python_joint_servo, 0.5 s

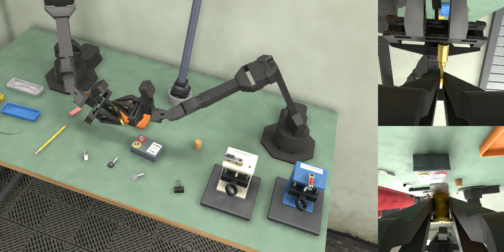R joints 33 7 133 96 50 -133, 297 -127 98, -2 90 -44, -100 -1 3, 17. L joints 59 32 87 129 38 -135, 308 -139 191, 4 -100 -6, 100 4 -3, 1. Camera 1203 338 1106, -69 -16 -71, -32 94 9
right.servo_j([0.585, 0.128, 2.317, 1.681, 0.872, -2.315])
right.gripper.move(0.017)
left.servo_j([1.037, 0.560, 1.525, 2.247, 0.656, -2.364])
left.gripper.move(0.001)

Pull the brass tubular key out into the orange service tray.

right.servo_j([0.527, 0.141, 2.289, 1.500, 0.880, -2.253])
right.gripper.move(0.007)
left.servo_j([1.012, 0.511, 1.527, 2.021, 0.651, -2.193])
left.gripper.move(0.000)
